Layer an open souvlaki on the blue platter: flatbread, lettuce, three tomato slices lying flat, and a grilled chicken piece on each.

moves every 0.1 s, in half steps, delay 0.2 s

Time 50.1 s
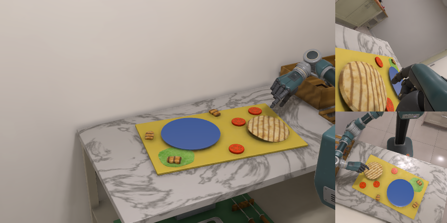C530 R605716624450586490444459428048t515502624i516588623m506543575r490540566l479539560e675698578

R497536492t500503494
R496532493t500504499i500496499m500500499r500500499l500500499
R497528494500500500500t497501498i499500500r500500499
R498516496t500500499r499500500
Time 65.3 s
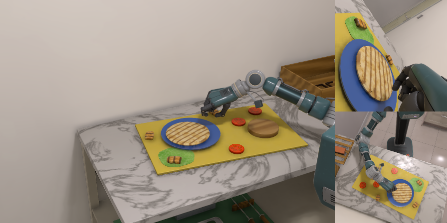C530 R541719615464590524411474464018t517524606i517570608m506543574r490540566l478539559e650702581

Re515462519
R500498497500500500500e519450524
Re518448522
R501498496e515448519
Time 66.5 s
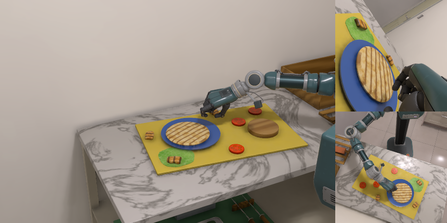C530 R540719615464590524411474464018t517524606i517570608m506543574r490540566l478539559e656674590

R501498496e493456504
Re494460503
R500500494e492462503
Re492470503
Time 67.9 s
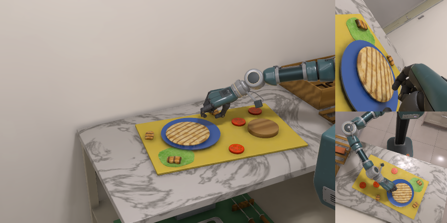C530 R541719615464590524411474463030t518517616i515580619m506543574r490540566l478539559e654660591

Rt497488500i501508499
Rt499496499
hold
hold
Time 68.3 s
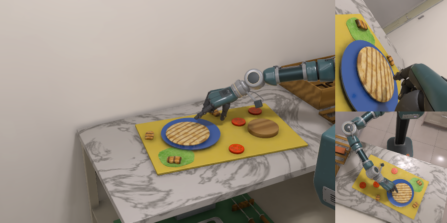C530 R541719615464590524411474463070t516490623i515605624m506543574r490540566l478539559e654660591

hold
R494488486503496500500t500502501i500497501
R488478472506488500500t500508501i500492501
R478480457508480500500t500511501i500488501
R470490444510472501500t500512501i500490500
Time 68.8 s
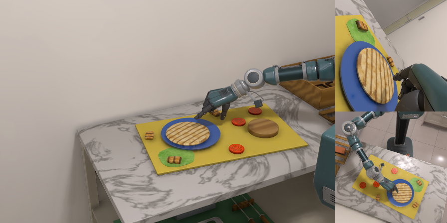C530 R539716611463590524413475458062t516493624i515597626m506543574r490540566l478539559e653660591

R466498437513466501500t500512500e470510502
R464500436514464502500t500511500i500493499
R463498434514464502500t500511500i500490500
R464500433513466501500t500502500i500496500
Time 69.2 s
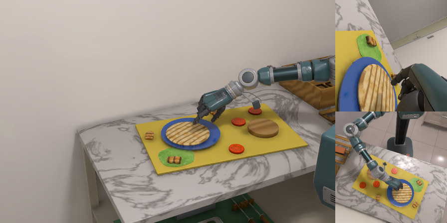C530 R532716601457587523424479439045t516506625i515589626m506543574r490540566l478539559e648661591

R464498433513466501500t500507500i500492500m500500498r500500498l501500498
R463498434513464501500t499502500i499497500m500500501r500500501l501500500e449508496
R464500436513464501500t499503500m500500501r500500501
R463502434513464501500t500502500i500496500m500500501r500500501l500500501
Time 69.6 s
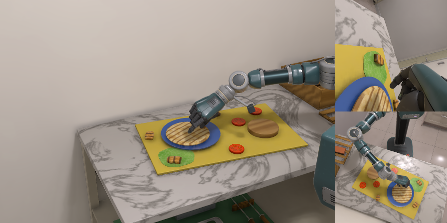C530 R524716587451585519442485420033t515514625i515579626m506543573r490540565l479539558e639663590

R461502430514464502500t500501500i500501500
R459506425514466502500i500501500e439504486
R457508426513468501500t500499500
R460510429511470500500
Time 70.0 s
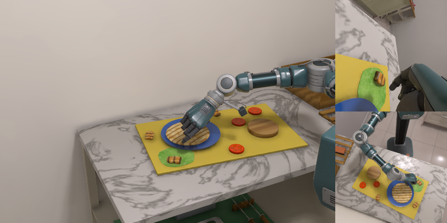C530 R516716573446583514464493407032t515515625i515579626m506543574r490540566l479539559e628665588

R469508443508476500500
R479504461507484501500
R491502480504492501500
hold
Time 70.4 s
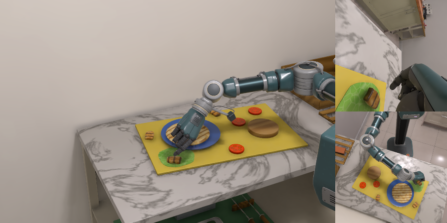C530 R508718562444582510481500402033t515514625i515579626m506543574r490540566l479539560e617666585

hold
R494514500
R489528503
R487538505e481522491
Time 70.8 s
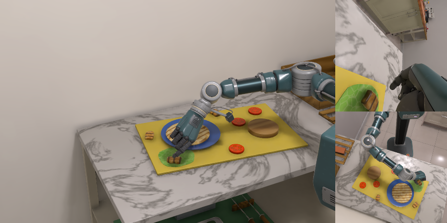C530 R508719561444582510482500402033t515514625i515579626m506543574r490540566l479539560e616667584

R490538504e486520492
R494536500
R500530497
R501516496
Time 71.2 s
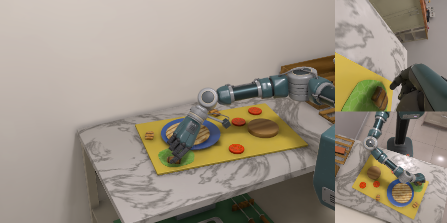C530 R506727562444582510483500402033t515514625i515579626m506543574r490540566l479539560e614671583

R501506499500500500500
hold
Rt501503500i500497500
Rt501509500i500491500
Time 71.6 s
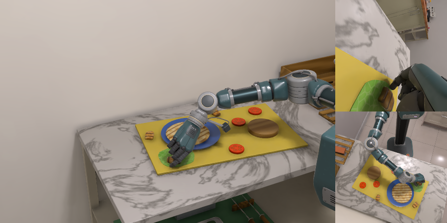C530 R506729562443582510483500402033t514514625i515580626m506543574r490540566l479539560e614672583

Rt501512500i500488500
Rt502512500i501487500
Rt502512500
Rt502507499i501491499
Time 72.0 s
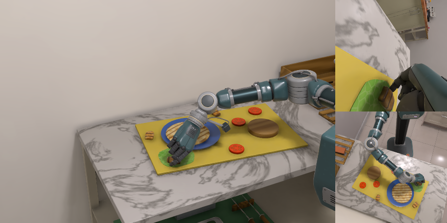C530 R506729562443582510483500402021t513522625i514572626m506543574r490540566l479539559e614673583

Rt502501499i501495499
Rt502506498i502489498m500500499r500500499l500500499
Rt502509498i502487497m500500497r500500497l501500497
R501504499
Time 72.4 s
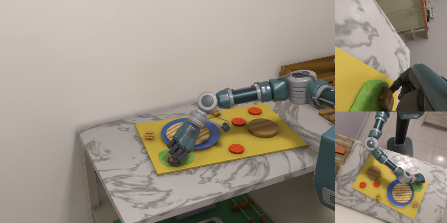C530 R506729562443582510483500402017t514525624i514569626m506543574r490540566l479539559e613673582

R501502499m500500497r500500497
R501492499m500500497r500500497l500500498
R501480499m500500497l500500498
R501462499t501507499i501491498m500500497r500500497l500500498
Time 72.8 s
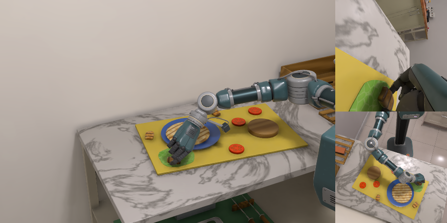C530 R506729562444582510483500402015t514525624i515567626m507543570r490540562l479539556e614672583

R501452496t501506499i501493498m500500497r500501498l500501498
R500456497m500501499l500501499e496474502
R500466497i501493499r500501500
R500482497t500506499m500500501l500500501
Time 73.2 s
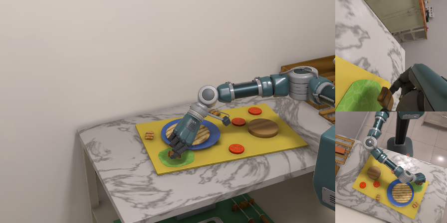C530 R506721562444582510482500402016t515525625i515566625m507544566r490541559l478540554e614668583

hold
hold
hold
R516498498500504500500
R537500502500512500500
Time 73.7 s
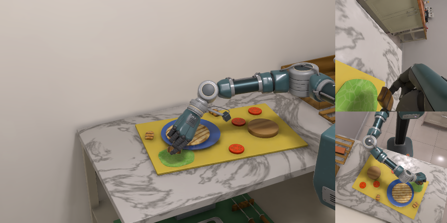C530 R506718562444582510483500402016t515524625i515567626m507544567r490541560l478540555e614666584

R562500510500520500500
R582500512500526500500e588470529
R595500513500530500500e595462524
R598502513500530500500e599458517
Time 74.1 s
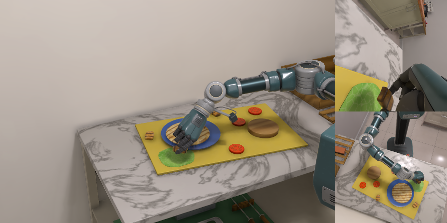C530 R515719564445582515473500404016t515524625i515567626m507544567r490541560l478540555e627663588

R585510512500526500500e582466509
R567524508499522499500t500508499i501492498e562484504
R537536505499514499500i501491498l501500499
R514544500i501492498m500500499r500501499
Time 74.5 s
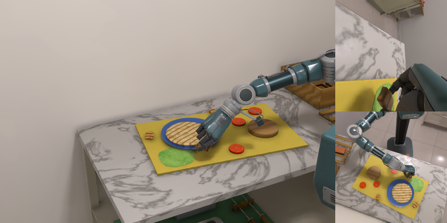C530 R534720568448582526454499411016t515524625i515567626m507544567r490541560l478540555e645655591

R503540497501500499500t501507498i501493498
R500530497t501505499i501495499
R500514497t500502500i500498500m500500501r500500501
Rt500499500i500501500m500500501r500499501
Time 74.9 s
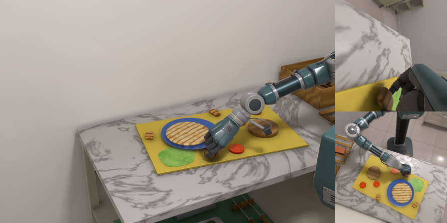C530 R537728568450582528450499413016t515524625i515566626m507544566r490542559l479540554e645659591

Ri500501500
Rt501498500i500502500
Rt501497500i500503500
Rt501494500i500508500m500500501r500500501l500500501
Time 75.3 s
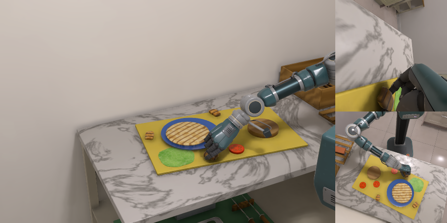C530 R537729568450582528450499413017t514523625i515567626m507544567r490541560l479540554e645659591

Ri500508500m500499503r500500502l500500503
Rt502495500i500508500m500500505r500499504
Rt502496500m499500505r500499504l500500503
R500500497t503497500i501504500r500500502
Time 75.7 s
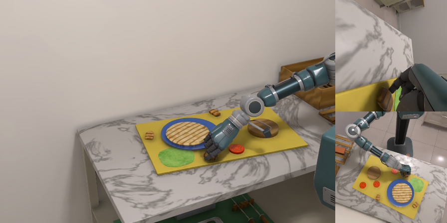C530 R537729569450582528450499413024t513519624i515573625m507543570r490541562l479540556e645659591

R500488497m500500502r500500502l500500502
R501474496t502502500i501498500l500499502
R500462494t500508499i500492499m500500499r499500500l500499500
R500464497t499510499i500491499m500500497r500500497l500500498e508480500
